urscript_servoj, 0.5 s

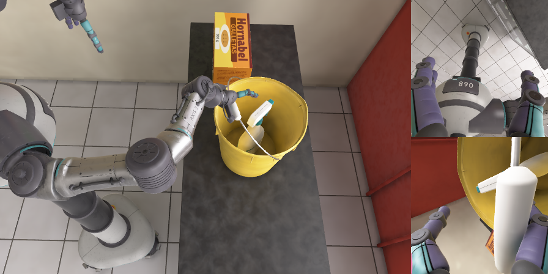R joints 109 47 61 81 -125 -55 -104, 517 -319 350, 70 -34 -63, -57 28 -77, 62, tips 0 -37 96, 8 36 97, -8 36 97. L joints 148 -11 68 46 153 110 -34, 272 -45 565, 0 0 -100, 0 -100 0, 83, tips 0 50 96, 8 -49 97, -8 -49 97. Torso joints 669. Camera 100 -574 1077, 33 31 -89, 72 -70 2
servoj([1.9023, 0.8177, 1.0703, 1.4053, -2.1761, -0.9676, -1.8139]) # right
rq_move(66) # right
set_thumb([0.000, -0.037, 0.096]) # right
set_index([0.008, 0.036, 0.097]) # right
set_middle([-0.008, 0.036, 0.097]) # right
servoj([2.5838, -0.1903, 1.1853, 0.7947, 2.6675, 1.9120, -0.5911]) # left
rq_move(0) # left
set_thumb([0.000, 0.050, 0.096]) # left
set_index([0.008, -0.049, 0.097]) # left
set_middle([-0.008, -0.049, 0.097]) # left
set_torso([0.669])

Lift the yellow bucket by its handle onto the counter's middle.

servoj([1.9044, 0.8989, 1.0332, 1.6616, -2.3653, -1.0557, -1.5963]) # right
rq_move(64) # right
set_middle([-0.008, 0.037, 0.097]) # right
servoj([2.5836, -0.1906, 1.1852, 0.7932, 2.6673, 1.9131, -0.5918]) # left
